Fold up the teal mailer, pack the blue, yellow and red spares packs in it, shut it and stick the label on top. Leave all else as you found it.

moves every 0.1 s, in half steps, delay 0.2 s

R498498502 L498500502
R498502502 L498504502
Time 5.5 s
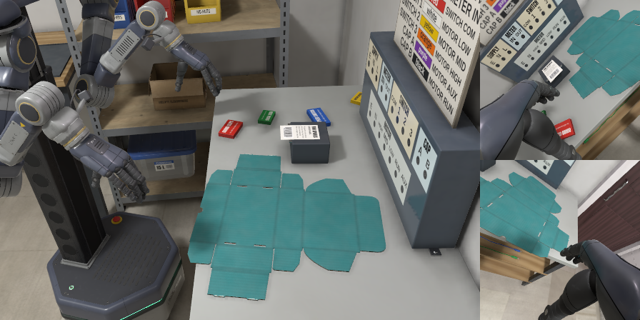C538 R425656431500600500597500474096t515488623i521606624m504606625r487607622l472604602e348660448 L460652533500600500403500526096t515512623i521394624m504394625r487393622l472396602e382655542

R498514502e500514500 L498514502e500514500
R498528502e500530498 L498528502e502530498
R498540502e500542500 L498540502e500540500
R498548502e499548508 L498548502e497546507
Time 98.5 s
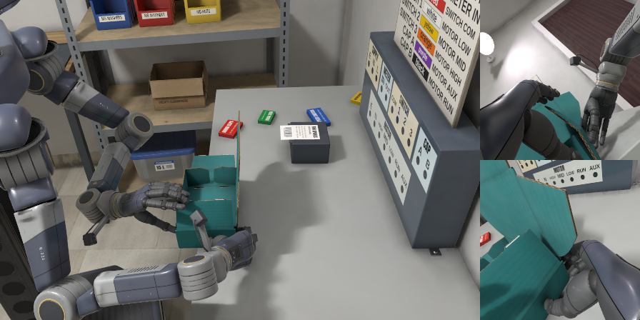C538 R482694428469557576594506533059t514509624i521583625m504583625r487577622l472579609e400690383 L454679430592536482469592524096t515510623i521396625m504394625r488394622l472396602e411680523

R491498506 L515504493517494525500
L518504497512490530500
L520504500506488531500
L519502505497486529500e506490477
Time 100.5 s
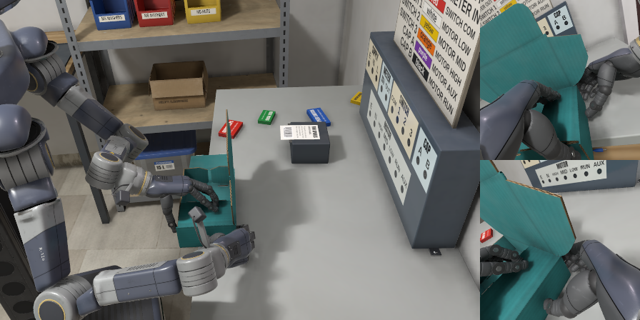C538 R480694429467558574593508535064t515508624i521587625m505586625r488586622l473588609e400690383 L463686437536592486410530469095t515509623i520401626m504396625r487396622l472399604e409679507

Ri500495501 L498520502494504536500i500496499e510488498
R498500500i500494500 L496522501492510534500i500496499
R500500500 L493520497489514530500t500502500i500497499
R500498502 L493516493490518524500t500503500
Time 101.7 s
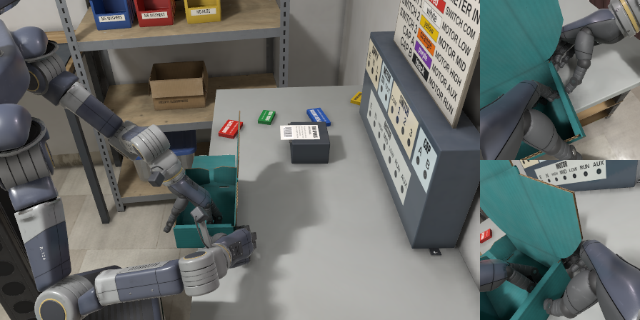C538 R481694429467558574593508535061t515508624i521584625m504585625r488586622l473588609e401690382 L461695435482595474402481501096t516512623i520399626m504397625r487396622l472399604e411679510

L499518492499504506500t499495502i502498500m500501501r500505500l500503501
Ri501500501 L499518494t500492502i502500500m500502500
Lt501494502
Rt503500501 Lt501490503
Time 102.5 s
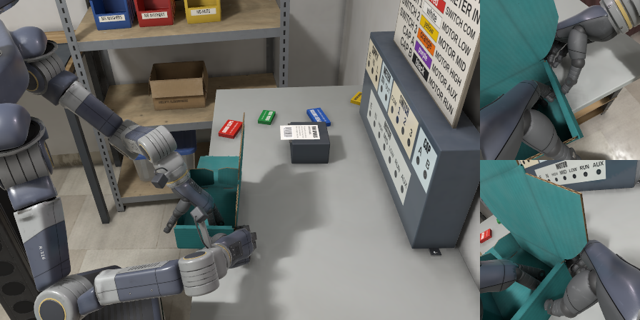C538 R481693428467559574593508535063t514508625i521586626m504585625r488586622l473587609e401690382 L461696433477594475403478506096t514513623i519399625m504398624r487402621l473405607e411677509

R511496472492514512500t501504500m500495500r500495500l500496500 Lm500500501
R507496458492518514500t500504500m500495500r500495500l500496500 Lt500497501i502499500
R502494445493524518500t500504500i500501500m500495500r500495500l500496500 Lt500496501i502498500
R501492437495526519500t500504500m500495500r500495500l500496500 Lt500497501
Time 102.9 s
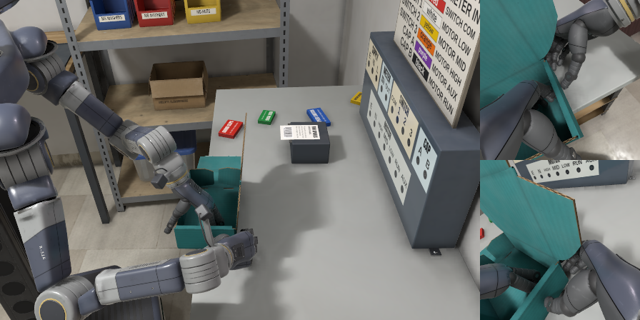C538 R483693424468560573595517528057t515512625i521590626m504579625r488579622l473581609e402687379 L461696433478594475403478506096t515514622i519398625m504398625r488402621l473405607e411677509

R499494449496518513500t500504500m500495500r500495500l500496500 Lm500500501
R499498470t500504500m500495500r500495500l500496500e495490485
R497498484495496497500t500504500m500495500r500495500l500496500
R496498489494488489500t500504500m500495500r500495500l500495500
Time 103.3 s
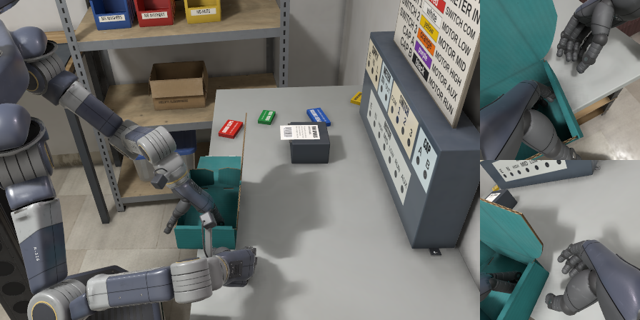C538 R483692414473559576595527513050t515517625i521590626m504573625r488574622l473576609e401686377 L461696433478594475403479506096t515514622i520399626m504398625r487402622l473405607e411677509

R495498493491480483500t500504500m500495500r500495500l500495500
R493496493488476480500t500504500m500495500r500495500l500495500
R493494495490474477500t500504500m500495500r500494500l500495500 Lt500497501
R493494497489474475500t500505500m500495500r500494500l500495500
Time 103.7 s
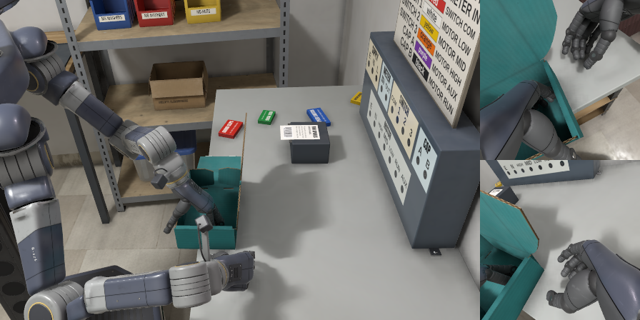C538 R482692410470566569596520522041t515522625i521590626m504566625r488566622l473570609e401684374 L461696433478594475403479506096t515515622i520399626m504398625r487402622l473405607e411677509

R492494499491474475500t500505500m500495500r500494500l500495500
R492494499491474475500t500505500m500495500r500494500l500495500
R492494499493476473500t500505500m500494500r500494500l500495500
R492492501495476472500t500505500m500494500r500494500l500495500
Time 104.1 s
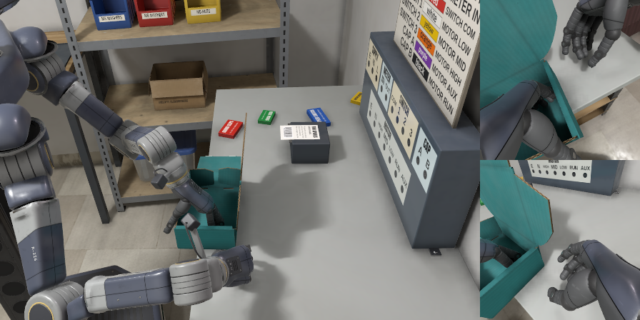C538 R481691409471576558592505540033t515527625i521590626m504560626r488559622l472563609e402683374 L461696433478594475403479506096t515515622i520399626m504398625r487402622l473405607e411677509

R490492502495476472500t500505500m500494500r500495500l500495500
R488492502497476472500t499505500l500495500
R489492504499476472500t499505500m500497500l500495500e490504502
R489492504501478469500t500505500e490504502
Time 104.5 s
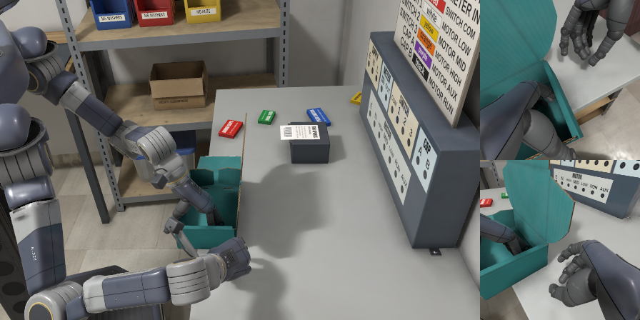C538 R479690409478584550582488556023t516533625i521590626m504552626r488552622l472557609e401684374 L461696433478594475403479506096t515515622i520399626m504398625r487402622l473405607e411677509

R487490504501478469500t500505500
R487490504503478471500t500505500
R487490504505480471500t500506498i500497500m501499499r500512500l500509500
R485490507507480470500t502519492i499489500m501495497l500512500
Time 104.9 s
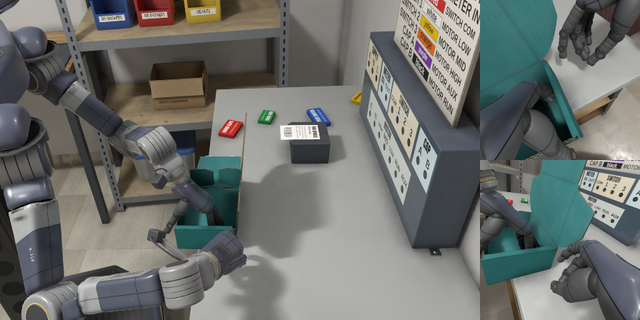C538 R477688410490588547566471569016t515539625i521590626m504550626r488551622l472553609e399685375 L461696433478594475403479506096t515515622i520399626m504398625r487402622l473405607e411677509

R483488507509480470500t500502500i500496500m500501500r500497500l500498500
R481488506511480472500i500496499m500501500r500494500l500494500
R481488506513480471500i500496500r500493499
R479488506515482473500r500496499l501497499
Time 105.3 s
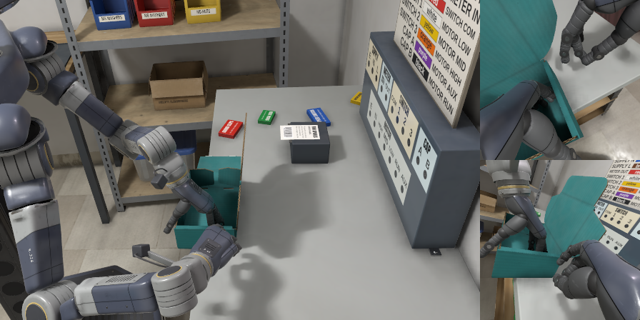C538 R474686411503586551547453575003t517548622i521584626m504550625r487557623l471558610e397688379 L461696433478594475403479506096t515515622i520399626m504398625r487402622l473405607e411677509

R479488506516484475500i500495500
R480488504516486479500i500495500
R484490503515488483500t499498500i500495500
R489492504512490488500i500495500
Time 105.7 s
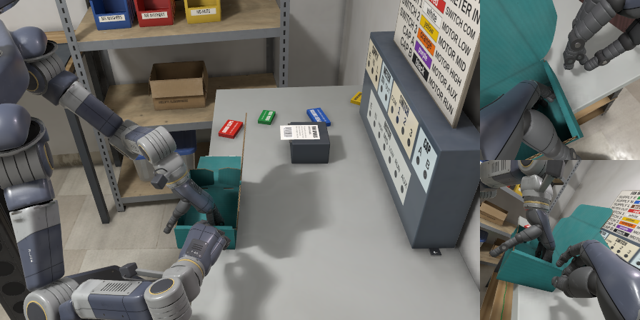C538 R470683413512578562526438574004t516545624i521578625m504551625r488551621l472553609e395691382 L461696433478594475403479506096t515515622i520399626m504398625r487402622l473405607e411677509

R490494502509492492500i500495500
R494496503505496495500i500495500
R497500509i500495500e496500499
R499502516i500495500
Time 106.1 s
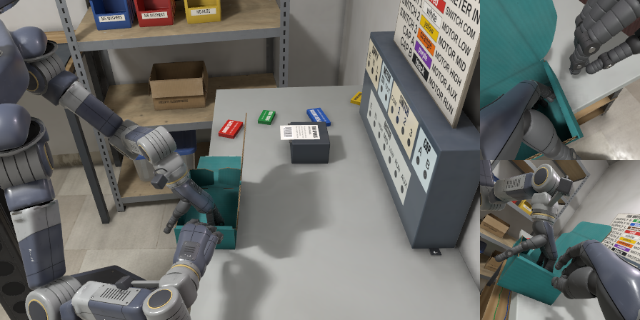C538 R468681413514571569515430570002t516544624i521571625m504551625r488551621l472553609e395692384 L461696433478594475403479506096t515515622i520399626m504398625r487402622l473405607e411677509

R500502522i500495500
R501504530i500495500
R502506534i500495500
R502506534i500495500
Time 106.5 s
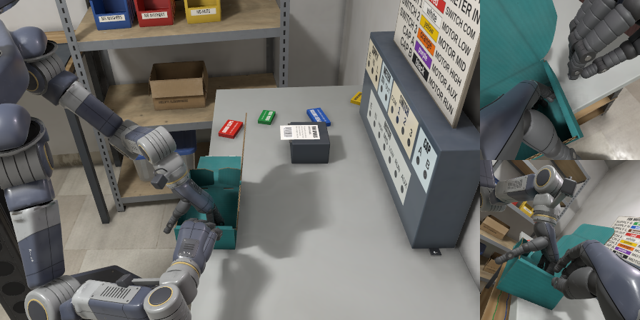C538 R468681417514571569515429569000t516544624i521565626m504551625r488551621l472553609e394693385 L461696433478594475403479506096t515515622i520399626m504398625r487402622l473405607e411677509

R500504522i500494500
Ri500494500
Ri500494499
Ri500494499
